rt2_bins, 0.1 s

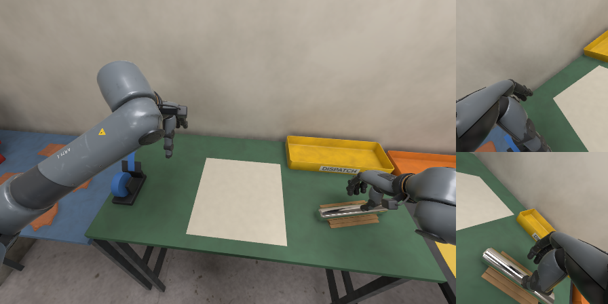R 491 -340 95, 0 0 -100, 97 22 0, 35, tips 17 21 124, 26 72 125, 6 72 125, -15 73 121. L 533 190 249, 0 0 -100, -100 0 0, 96, tips 17 13 122, 29 -106 123, 6 -107 125, -18 -107 121. Base. Camera 131 8 607, 71 7 -70, 10 -100 0

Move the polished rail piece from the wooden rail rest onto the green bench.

0 128 127 124 128 128 128 142 128 127 128 128 129 128 128 129 128 128 129 128 128 128 128 128 128 128 0 128 128 128 128 128 128 128 128 128 128 128 128 128 128 128
